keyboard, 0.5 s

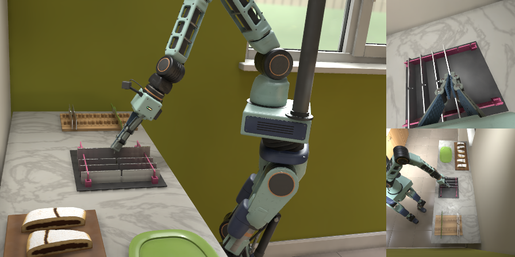R -190 498 1380, -51 85 -15, -29 -1 96, 2. Camera 567, 2 30 95, 100 -8 0

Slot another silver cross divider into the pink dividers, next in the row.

> f18 x2
